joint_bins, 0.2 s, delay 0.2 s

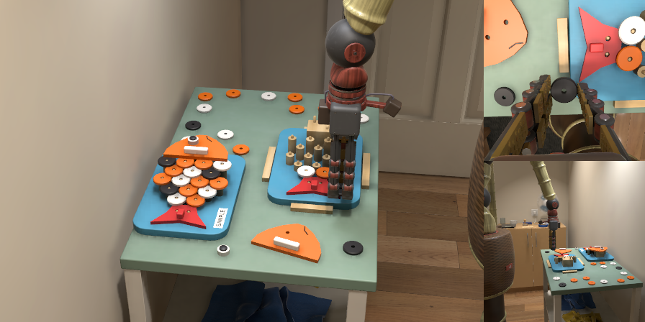R joints -43 10 41 107 1 21 13, 352 301 852, -1 1 -100, 50 -87 -1, 34. Torso joints 244. Base. Camera -244 1333 1669, 52 -65 -55, -79 -62 -2

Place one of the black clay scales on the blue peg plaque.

144 135 124 117 128 136 112 56 128 128 128 128
